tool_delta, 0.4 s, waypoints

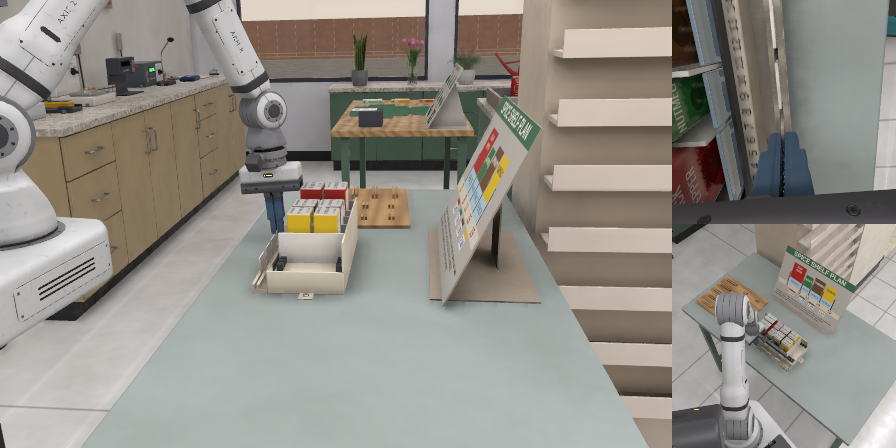R -122 369 1173, 7 100 -1, -99 7 10, 1. Base. Camera 418, -1 30 95, 100 2 0

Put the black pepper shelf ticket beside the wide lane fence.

R500501502500500500511 B500500500
